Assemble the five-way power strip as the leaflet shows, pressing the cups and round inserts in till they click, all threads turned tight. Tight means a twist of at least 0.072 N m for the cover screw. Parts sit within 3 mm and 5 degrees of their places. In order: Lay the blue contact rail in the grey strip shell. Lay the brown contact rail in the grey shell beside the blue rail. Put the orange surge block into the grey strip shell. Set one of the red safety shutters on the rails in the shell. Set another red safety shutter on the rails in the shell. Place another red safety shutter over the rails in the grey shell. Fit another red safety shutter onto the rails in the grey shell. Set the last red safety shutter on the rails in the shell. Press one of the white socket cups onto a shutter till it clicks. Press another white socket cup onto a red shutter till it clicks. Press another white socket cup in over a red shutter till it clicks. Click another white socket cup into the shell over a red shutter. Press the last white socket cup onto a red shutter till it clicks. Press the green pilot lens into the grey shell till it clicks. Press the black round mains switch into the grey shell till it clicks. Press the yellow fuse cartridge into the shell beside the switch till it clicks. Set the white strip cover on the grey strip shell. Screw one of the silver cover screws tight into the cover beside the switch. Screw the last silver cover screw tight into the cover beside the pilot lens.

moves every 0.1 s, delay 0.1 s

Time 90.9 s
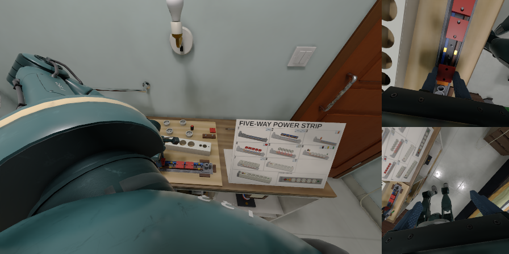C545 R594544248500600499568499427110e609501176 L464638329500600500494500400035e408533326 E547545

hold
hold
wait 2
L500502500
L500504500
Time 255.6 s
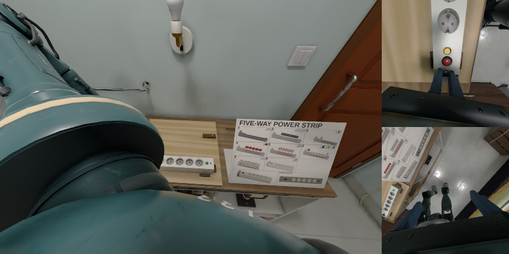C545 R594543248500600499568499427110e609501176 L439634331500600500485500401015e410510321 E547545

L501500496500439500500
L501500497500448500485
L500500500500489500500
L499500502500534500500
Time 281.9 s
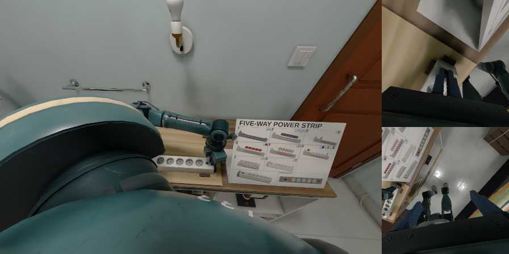C545 R594544248500600499568499427110e609501176 L525634325500600501514501401008e452575341 E547545

L500500496500560500500
L499500497500560500500
L499500497499552500510
L500500499499511500507
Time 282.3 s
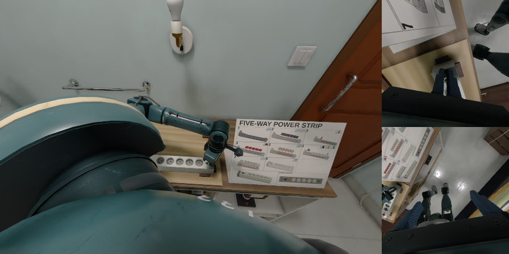C545 R594543248500600499568499427110e609501176 L525633324500600501433500426008e453571343 E547545

L501500502500466500500
L501500503500444500500
L501500504500440500500e499506497
L500500504501440500500
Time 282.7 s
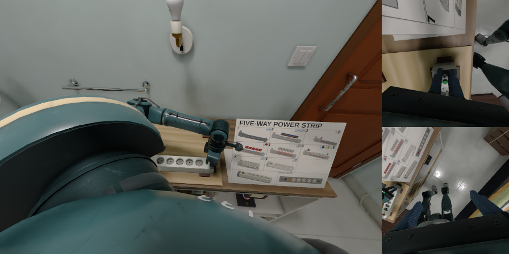C545 R594543248500600499568499427110e609501176 L525633324500600500473500404015e452572342 E547545

L500500504501440500500
L499500503500440500500
L498500502500448500485
L499500500500490500500
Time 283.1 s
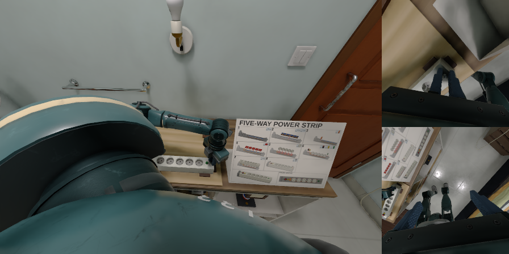C545 R594543248500600499568499427110e609501176 L525633326500600501557501418014e451575341 E547545

L501500498500534500500
L502500497500556500500
L501500496500561500500
L501500496500560500500
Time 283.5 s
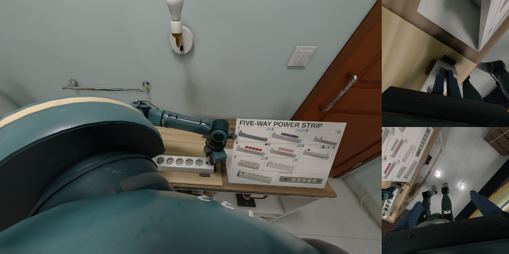C545 R594543248500600499568499427110e609501176 L525633325500600501514501401008e452574341 E547545

L500500496499560500500e503489506
L499500496499560500500e502488506
L499500497500552500510
L500500499500511500507
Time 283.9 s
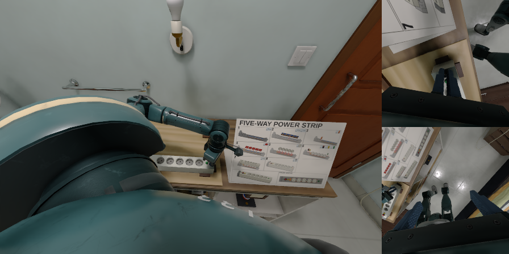C545 R594543248500600499568499427110e609501176 L525633324500600501433501426008e453570343 E547545

L501500502500466500500
L501500503500444500500
L501500504500440500500
L500500504500440500500
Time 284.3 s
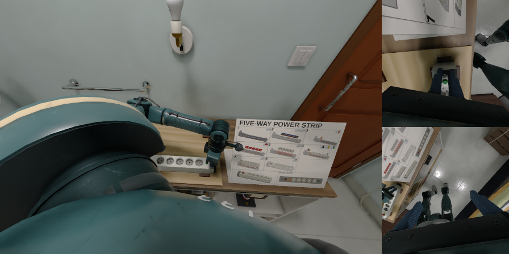C545 R594543248500600499568499427110e609501176 L525633324500600501474501404015e453571343 E547545

L499500504500440500500
L499500503500440500500e497506496
L499500502500448500485
L500500501500489500500
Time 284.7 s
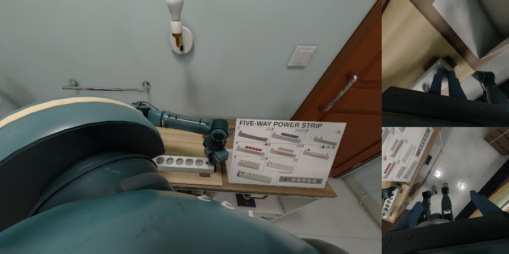C545 R594543248500600499568499427110e609501176 L525633326500600500557500418015e451575341 E547545

L501501498500534500500
L502500497500556500500
L501500497500560500500
L501500496500561500500
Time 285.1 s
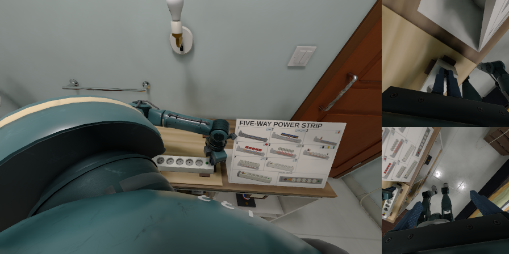C545 R594544248500600499568499427110e609501176 L525633325500600501514501401008e452574341 E547545

L500500496500560500500
L499500496499560500500
L499500497499556500500
L499500498500535500500
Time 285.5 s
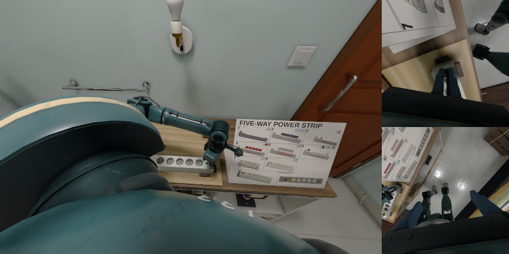C545 R594544248500600499568499427110e609501176 L525633324500600501432500427008e453571343 E547545

L500500499500513500500
hold
hold
L502500501500475499510e500500500
